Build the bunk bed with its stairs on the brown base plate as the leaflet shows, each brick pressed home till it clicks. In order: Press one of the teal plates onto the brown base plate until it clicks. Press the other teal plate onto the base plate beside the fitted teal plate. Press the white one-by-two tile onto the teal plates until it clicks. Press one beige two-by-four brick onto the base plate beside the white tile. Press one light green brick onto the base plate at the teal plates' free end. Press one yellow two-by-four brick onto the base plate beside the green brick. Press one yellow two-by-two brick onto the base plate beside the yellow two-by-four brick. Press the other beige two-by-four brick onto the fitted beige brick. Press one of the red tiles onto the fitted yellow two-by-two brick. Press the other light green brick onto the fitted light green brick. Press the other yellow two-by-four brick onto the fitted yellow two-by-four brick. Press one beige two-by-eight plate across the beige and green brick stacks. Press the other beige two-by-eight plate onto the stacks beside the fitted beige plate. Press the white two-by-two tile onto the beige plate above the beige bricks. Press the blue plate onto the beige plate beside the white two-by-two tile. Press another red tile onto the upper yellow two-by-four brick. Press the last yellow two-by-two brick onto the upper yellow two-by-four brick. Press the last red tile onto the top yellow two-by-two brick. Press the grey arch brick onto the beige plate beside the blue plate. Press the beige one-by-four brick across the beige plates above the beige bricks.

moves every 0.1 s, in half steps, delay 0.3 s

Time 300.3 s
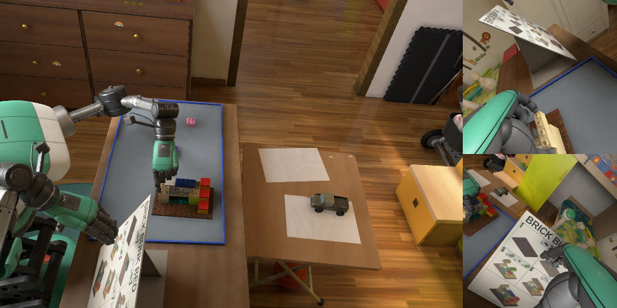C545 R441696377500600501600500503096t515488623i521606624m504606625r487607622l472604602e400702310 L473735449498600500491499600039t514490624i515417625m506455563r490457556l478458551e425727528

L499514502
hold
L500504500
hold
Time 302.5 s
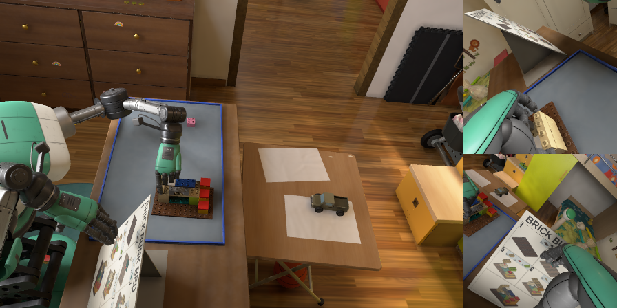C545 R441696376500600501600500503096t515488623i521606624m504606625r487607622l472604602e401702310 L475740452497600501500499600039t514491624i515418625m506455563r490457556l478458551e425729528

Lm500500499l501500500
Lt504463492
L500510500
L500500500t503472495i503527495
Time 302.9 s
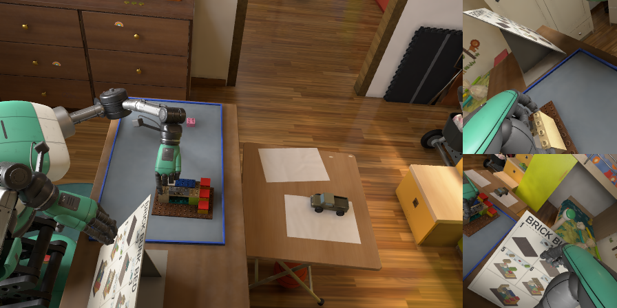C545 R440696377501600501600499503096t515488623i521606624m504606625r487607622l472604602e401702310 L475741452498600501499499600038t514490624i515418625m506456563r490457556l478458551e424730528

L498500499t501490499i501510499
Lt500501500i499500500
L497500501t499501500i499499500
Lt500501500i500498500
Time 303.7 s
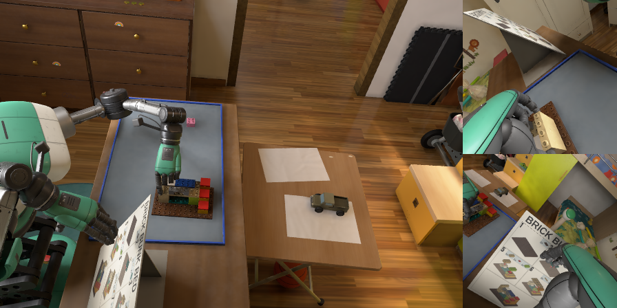C545 R441696376500600501600499503096t515488623i521606624m504606625r487607622l472604602e401702310 L474741452497600501500499600042t514493624i514416625m506455562r490457556l478458551e425730528

Lt501500500m500501507r500501503l501501506
L500498500m500500505r500503504
L500478500m500500503r500502504
L498460503r500501505l500500502
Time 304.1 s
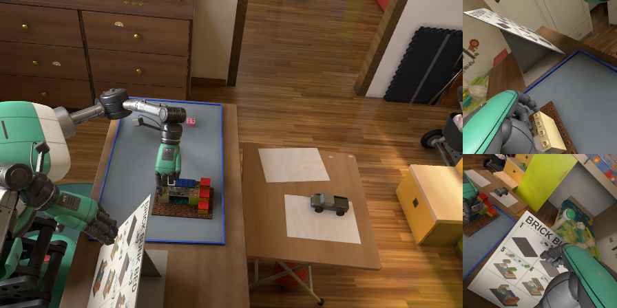C545 R441696377500600501600500503096t515488623i521606624m504606625r487607622l472604602e401702310 L474741452497600501500499600048t514497624i514410625m506457570r490458560l478460555e425730528

L497468520503500499500r500500502
L499488537507502497500r500500502e489480510
L499500548509502496500
L497502547509502496500
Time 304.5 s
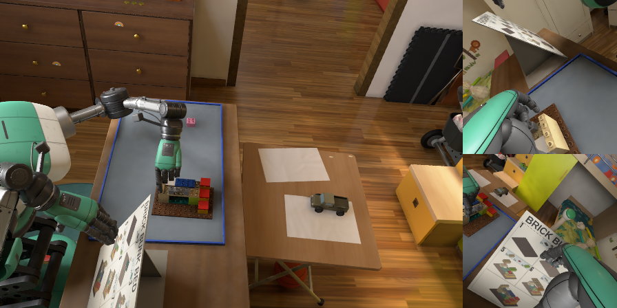C545 R441696376500600501600500503096t515488623i521606624m504606625r487607622l472604602e401702310 L474735452497600501500499600048t515496624i515410625m506457574r490460565l479461559e425728527

L497508528
L498514511
L499520502
L498528503
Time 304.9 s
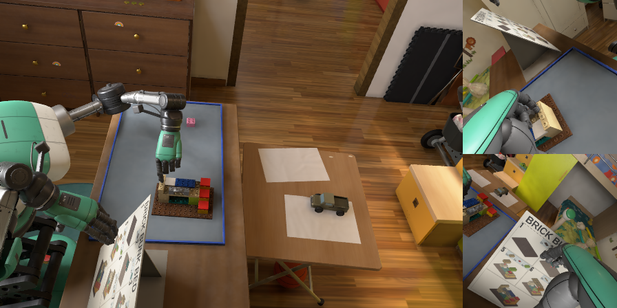C545 R441696377500600501600499503096t515488623i521606624m504606625r487607622l472604602e401702310 L475735462500600507501493600048t515496624i515410625m506457574r490460566l479460560e423726530

L498536503i501500501
L500542504
L501542503i503501501
L502538501
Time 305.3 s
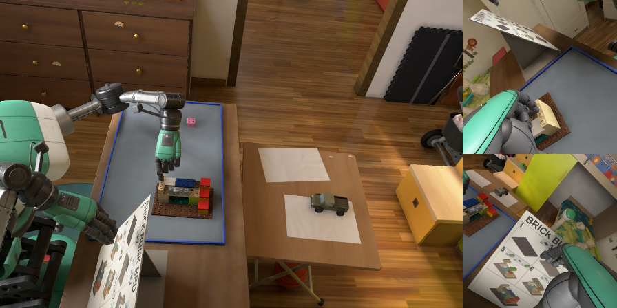C545 R440696376501600501600499503096t515488623i521606624m504606625r487607622l472604602e400702310 L474735462501600505501495600048t515496624i513410625m506457574r490460566l479460560e421727531

L504518498i504502501
L505498496
L503486495i504503502
L499480497
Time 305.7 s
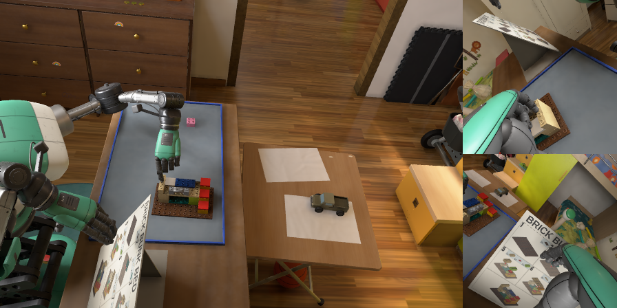C545 R440696377501600501600499503096t515488623i521606624m504606625r487607622l472604602e400702310 L474736463501600502500498600049t515496624i513409624m506457574r490460566l479460560e420728533

L497482498i499500500
hold
L500502500i498499499
hold
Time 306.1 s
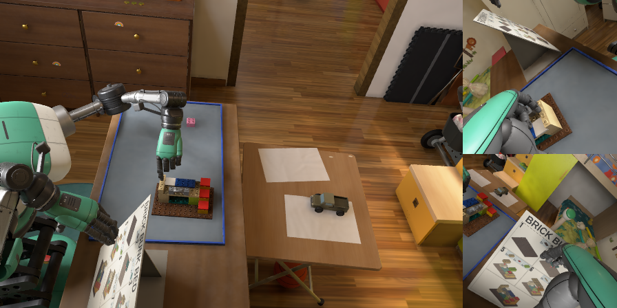C545 R441696376500600501600500503096t515488623i521606624m504606625r487607622l472604602e401702310 L475733462500600506501494600047t515496624i517411626m506457574r490460566l479460560e423726530

hold
hold
L500486500t500505500i500494500
L499468502t500511500i500490500
L496458510t500514499i500487499e501472494
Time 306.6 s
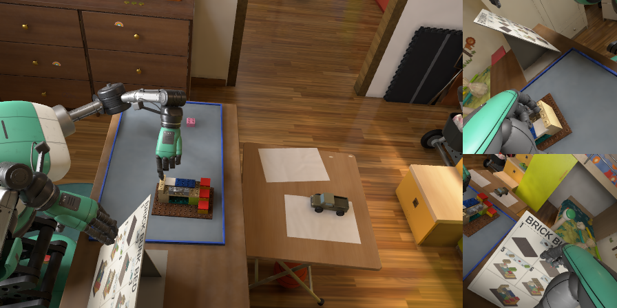C545 R441696377500600501600500503096t515488623i521606624m504606625r487607622l472604602e401702310 L475732462500600507501493600048t515496624i515411625m506457574r490460566l479460560e423725530

L490462524498500499500t500511498i500490498e492476505
L479476553496500500500t500505499e476490523
L468488579495500501500e456504541
L462500596493500500500
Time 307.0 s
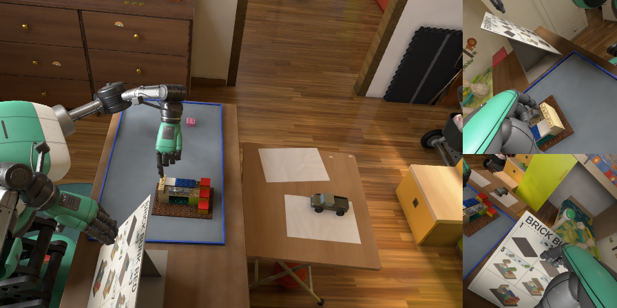C545 R441696377500600501600500503096t515488623i521606624m504606625r487607622l472604602e401702310 L475728462500600507501493600060t515505624i515402625m506457574r490460566l479460560e423723529

L460508600493500500500
L467516585
L474520562497500501500
L486520534
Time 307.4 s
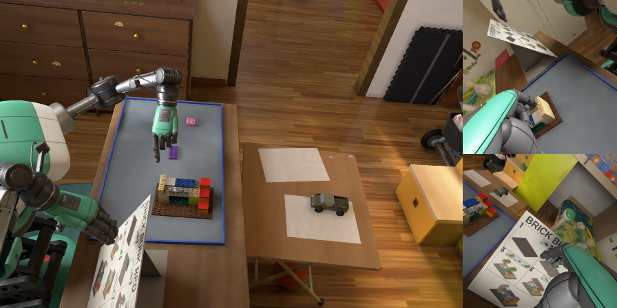C545 R441696377501600501600499503096t515488623i521606624m504606625r487607622l472604602e400702310 L469723477500600503501497600071t515512623i515394624m506457574r490460566l479460560e415723537

L493518515
L498514503
L500510500
hold
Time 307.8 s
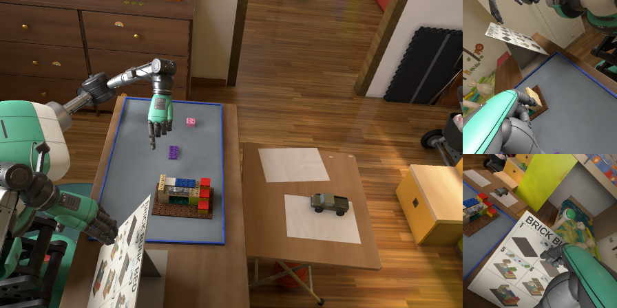C545 R441696377500600501600500503096t515488623i521606624m504606625r487607622l472604602e400702310 L465726491500600500501500600071t515512623i515394624m506457574r490460566l479460560e406727544

hold
hold
hold
hold
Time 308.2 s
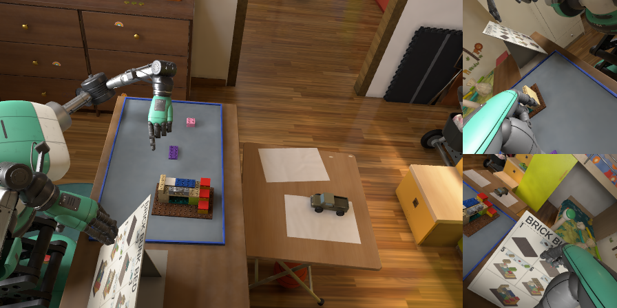C545 R441696377500600501600500503096t515488623i521606624m504606625r487607622l472604602e400702310 L465728492500600500501500600071t515512623i515394624m506457574r490460566l479460560e405727544

hold
hold
hold
hold
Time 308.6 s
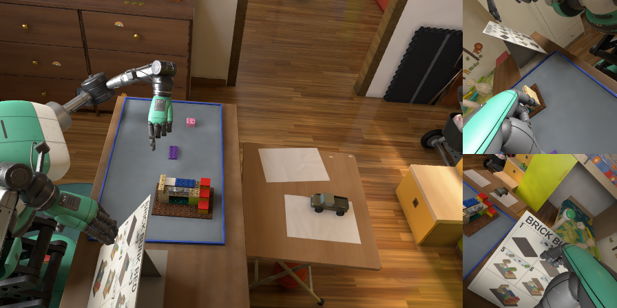C545 R441696377500600501600500503096t515488623i521606624m504606625r487607622l472604602e400702310 L465728492500600500501500600071t515512623i515394624m506457574r490460566l479460560e405727544

hold
hold
hold
hold
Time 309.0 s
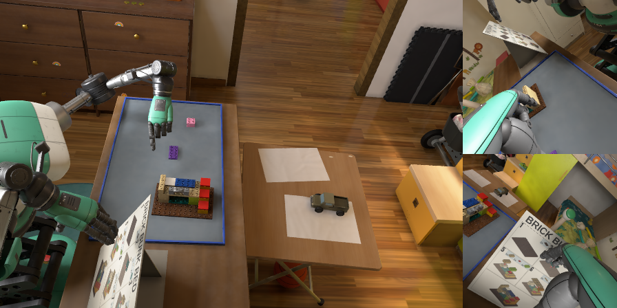C545 R441696377500600501600500503096t515488623i521606624m504606625r487607622l472604602e400702310 L465728492500600500501500600071t515512623i515394624m506457574r490460566l479460560e405727544

done
